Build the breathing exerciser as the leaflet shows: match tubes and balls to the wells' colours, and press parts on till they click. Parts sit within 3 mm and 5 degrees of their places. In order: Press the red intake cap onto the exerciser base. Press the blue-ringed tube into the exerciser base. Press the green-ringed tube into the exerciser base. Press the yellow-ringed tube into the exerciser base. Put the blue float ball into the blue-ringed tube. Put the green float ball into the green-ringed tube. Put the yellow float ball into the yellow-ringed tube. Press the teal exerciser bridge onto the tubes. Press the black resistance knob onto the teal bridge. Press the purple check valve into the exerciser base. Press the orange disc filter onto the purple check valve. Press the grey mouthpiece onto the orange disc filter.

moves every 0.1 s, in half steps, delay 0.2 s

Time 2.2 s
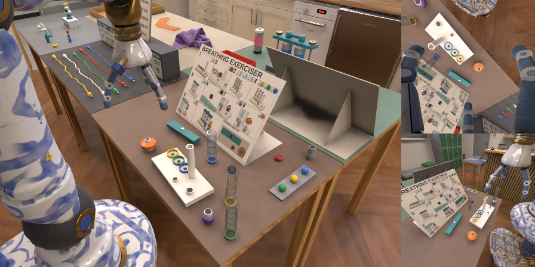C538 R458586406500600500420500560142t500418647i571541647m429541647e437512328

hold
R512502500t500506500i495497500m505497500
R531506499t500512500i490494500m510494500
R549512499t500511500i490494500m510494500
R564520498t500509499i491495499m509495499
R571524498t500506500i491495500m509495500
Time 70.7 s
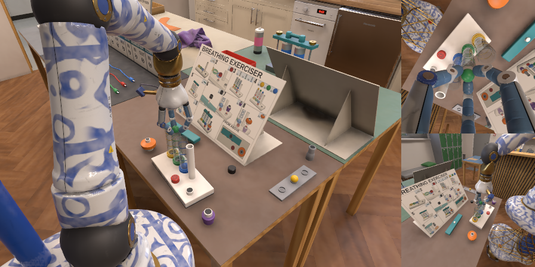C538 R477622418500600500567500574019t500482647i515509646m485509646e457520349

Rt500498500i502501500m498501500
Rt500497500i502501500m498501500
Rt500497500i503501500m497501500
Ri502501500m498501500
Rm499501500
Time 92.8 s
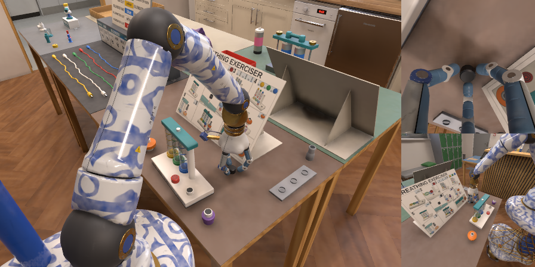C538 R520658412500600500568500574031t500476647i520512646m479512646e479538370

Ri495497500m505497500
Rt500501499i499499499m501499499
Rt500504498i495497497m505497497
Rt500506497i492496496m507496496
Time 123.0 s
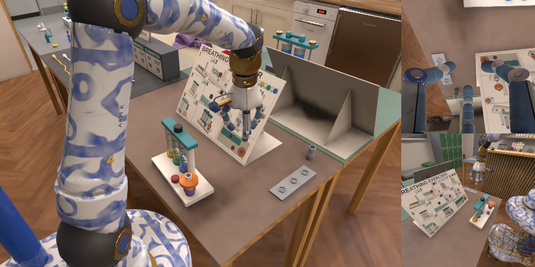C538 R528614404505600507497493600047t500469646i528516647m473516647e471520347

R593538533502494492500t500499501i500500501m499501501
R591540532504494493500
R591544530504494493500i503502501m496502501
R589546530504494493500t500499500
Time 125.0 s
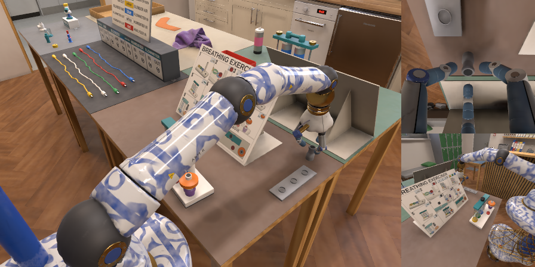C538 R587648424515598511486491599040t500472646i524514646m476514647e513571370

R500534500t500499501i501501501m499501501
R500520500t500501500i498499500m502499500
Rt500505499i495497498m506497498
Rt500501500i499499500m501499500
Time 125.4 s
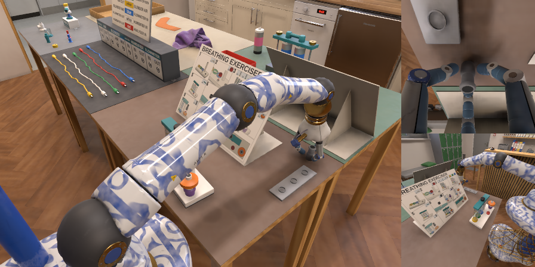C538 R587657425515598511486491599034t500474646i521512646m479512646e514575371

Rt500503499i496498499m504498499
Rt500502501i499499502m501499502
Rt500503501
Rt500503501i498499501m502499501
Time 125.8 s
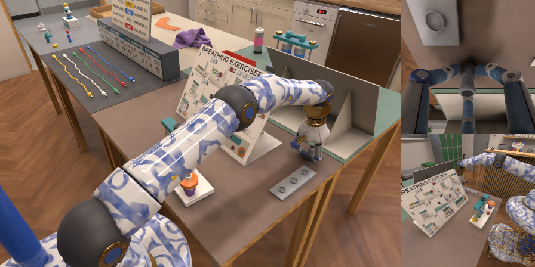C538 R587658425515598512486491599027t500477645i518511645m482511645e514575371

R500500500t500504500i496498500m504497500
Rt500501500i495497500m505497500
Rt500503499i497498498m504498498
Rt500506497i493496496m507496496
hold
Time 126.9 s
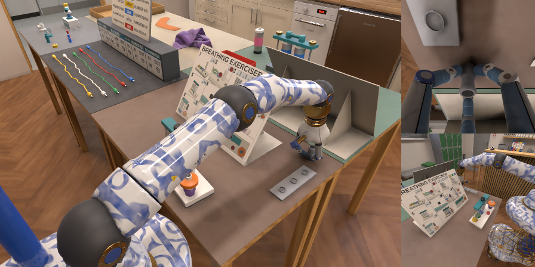C538 R587658425515598512486491599022t500481646i516509646m484509647e514575371

R480464482500502500500i484490491
R461472467500506500500t500512494
R439474449500510500500
R424476435500512500500
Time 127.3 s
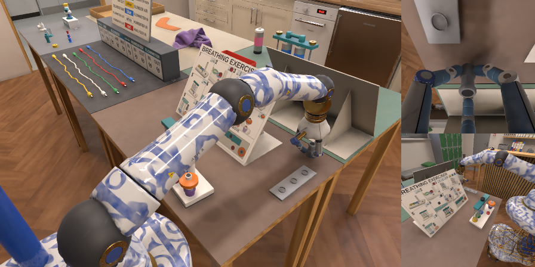C538 R585653423515598511487490599020t500481646i516509646m485509646e511569371

R417476429499514502500
R415480428498514501500
R417482429498514501500
R415482430498514501500
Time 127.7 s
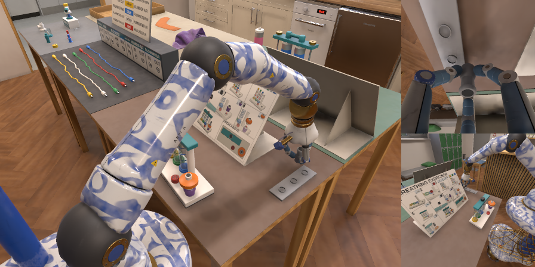C538 R571648411517598511495489599020t500481646i516509646m485509646e499547366

R413480432497514503500
R412480433497514503500e435444464
R412482435499514502500e434450462
R410482439499514502500e436454454
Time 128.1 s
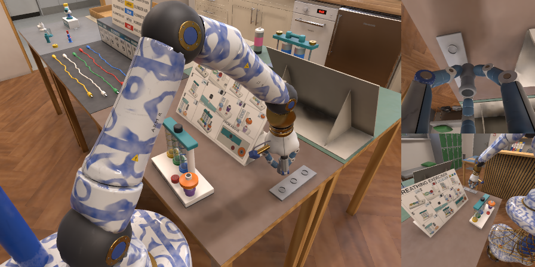C538 R553644396518598509505490599020t500481646i516509646m485509646e486531358

R408480443498514501500
R406478448498514501500
R402478456498514501500
R400476463498514501500
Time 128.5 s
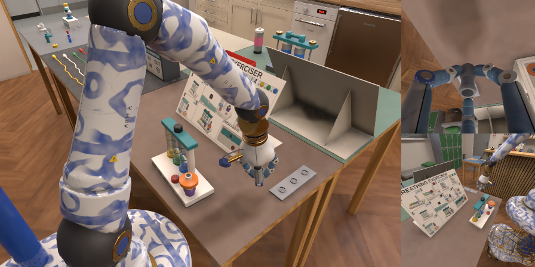C538 R534640383519598508515489598020t500481646i516509646m485509646e472521348

R399472476498514501500
R396470487498514501500
R397468506498514501500
R403466524498514501500
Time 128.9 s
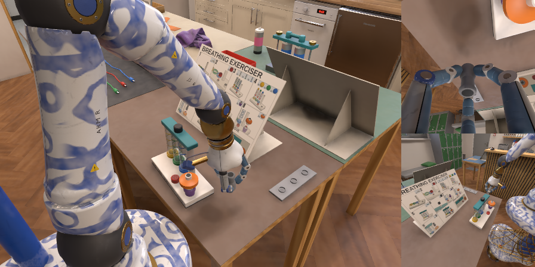C538 R513635375519598506524489596020t500481646i516509646m485509646e461514332

R417468540498514501500
R435476549498512501500
R460490543499508502500
R478504527
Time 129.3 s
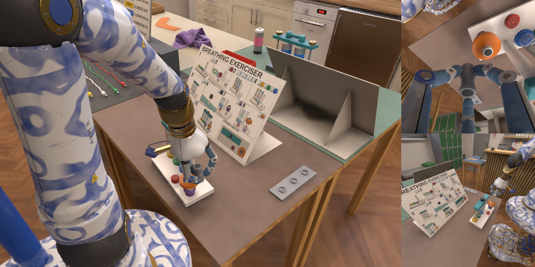C538 R493628379519598504533490594020t500481646i516509646m485509646e458512320

R493506513m513491493
R499502504500500500500
hold
hold
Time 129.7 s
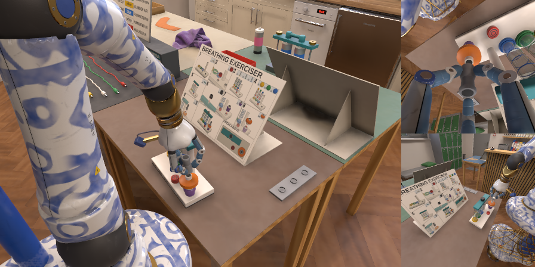C538 R487628385519598502537491593020t500481646i516509646m485509646e457513324

hold
hold
hold
R502498501
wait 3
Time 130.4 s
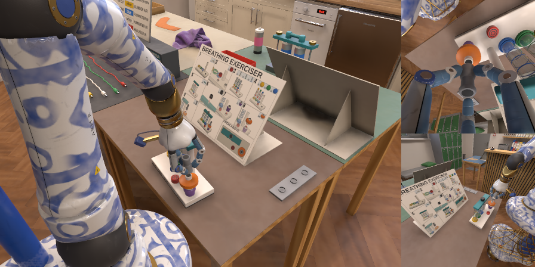C538 R487628385519598502537491593020t500481646i516509646m485508646e457513325

R500508500498500506500t500515493i482488489m516490491
R499516502499500510500i481488488m517490490
R501522502500500508500t500516493
R502524501
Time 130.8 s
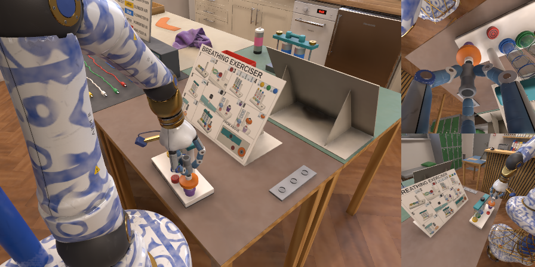C538 R487629385516599502537492593020t500481646i516509646m485508646e457513325

R500526500
R500526500m517489490
R500526500
R500528500
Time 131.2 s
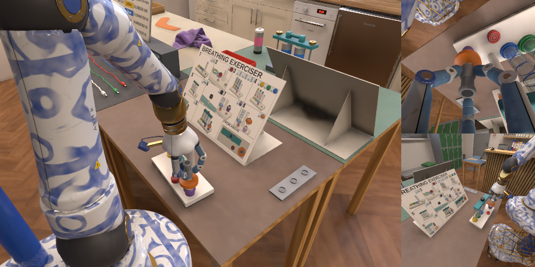C538 R487634385514599502537493593020t500481646i516509646m485508646e456514331

R500524500
Rt500515493i482489490m519490489
hold
hold
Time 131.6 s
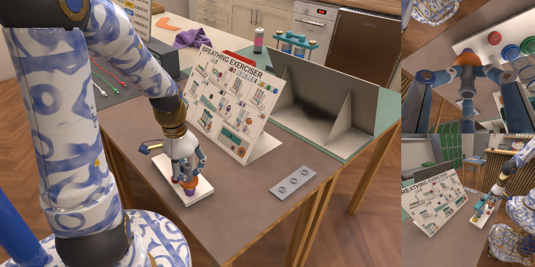C538 R487636385514599502537493593019t500482646i515509645m485508645e456514334

R500506500t500514494i483489491m518490491
R500496500
R500496500t500513494i484490491m516490491
Rt500513494m516491491
Ri484491491
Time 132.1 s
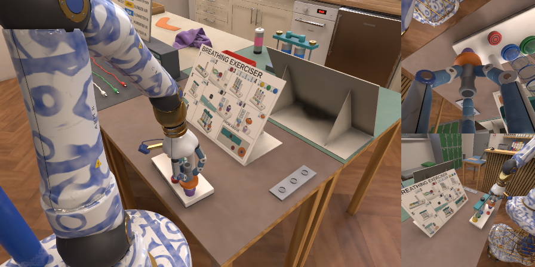C538 R487636385514599502537493593020t500481646i515509646m485509646e456514333

hold
Rt500510496i488493494m512493494
R500500500t500503499i496497498m504498498
Rt500499500i501500500m499500500
R500502500t500499500i501501500m499501500
Rt500498500i501501500m499501500
Rt500498500i502501500m498501500
R500500500t500498500
hold
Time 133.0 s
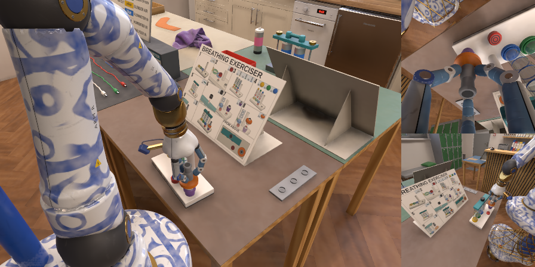C538 R487636385514599502537493593026t500478646i518511646m483510646e456514333

R500494500t500498500i502501500m497502500
R500472500t500494500i506503500m493504500
R498446499t500498500i503501500m497502500
R488424497t500494500i507504500m494504500
R474412495t500490500i510506500m491505500
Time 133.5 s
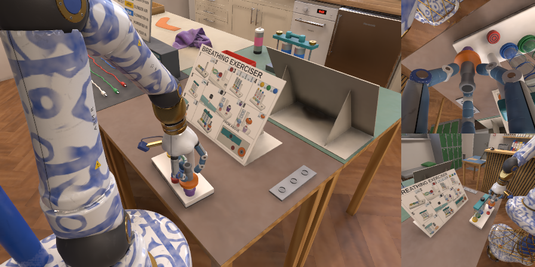C538 R487632385514599502537493593035t500474647i521513646m478512646e456514331

R456414493t500485500i514508500m486508500
R440422492t500483500i515509500m484509500e517500434
R430428492t500488500
R430434490
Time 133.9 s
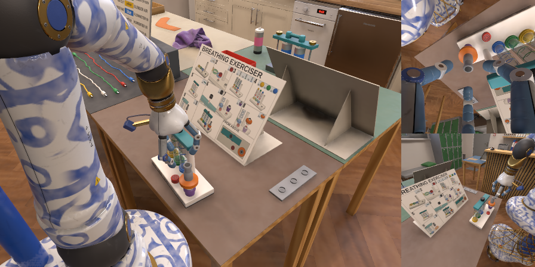C538 R480615384514599503537492593060t500461647i533519646m467519647e458512314

R442448491
R458464495
R476480498
hold
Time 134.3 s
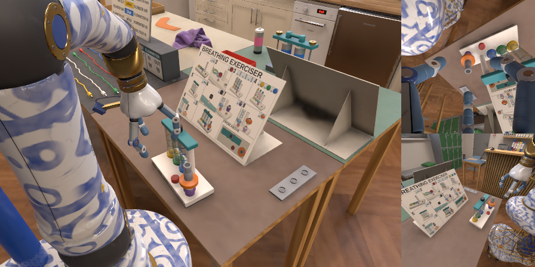C538 R467602382514599503537492593079t500452647i541524646m459524646e461513304

hold
hold
hold
hold
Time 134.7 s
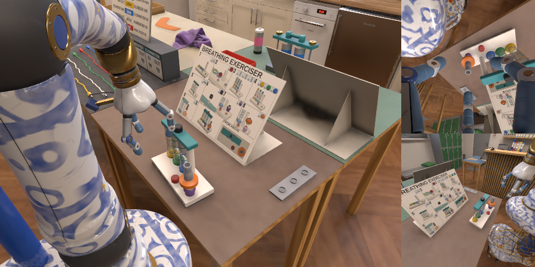C538 R465601382514599502537493593079t500452647i541524646m459524646e462513303

hold
hold
hold
hold
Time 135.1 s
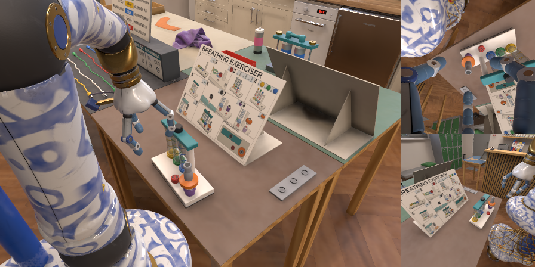C538 R465601382513599502537493593079t500452647i541524646m459524646e462513303

hold
hold
hold
hold
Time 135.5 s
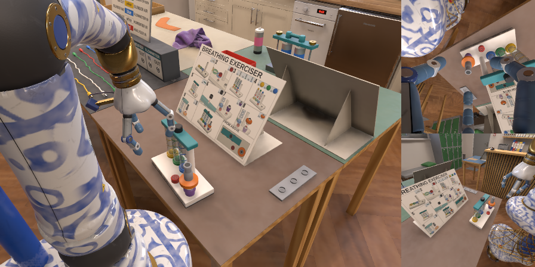C538 R465601382513599502537493593079t500452647i541524646m459524646e462513303

done
